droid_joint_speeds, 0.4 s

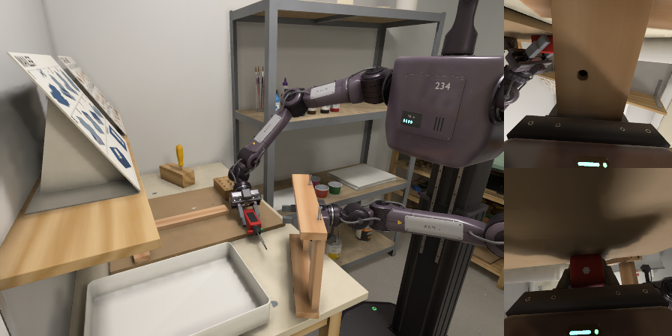R joints 67 58 -116 63 -8 58 -137, 509 -308 33, 15 82 -55, -98 17 0, 42. L joints 6 7 -69 87 39 1 10, 462 -160 129, 86 -50 0, 50 86 1, 59. Torso joints 786. Base. Camera 890 481 574, -41 -84 -36, -90 44 -1

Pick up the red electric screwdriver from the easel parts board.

[0.12, 0.08, -0.04, 0.13, -0.07, -0.03, -0.01, 0.71, 0.00, 0.00, 0.00, 0.00, 0.00, 0.00, 0.00, 0.55, 0.000, 0.000, 0.000, 0.000]
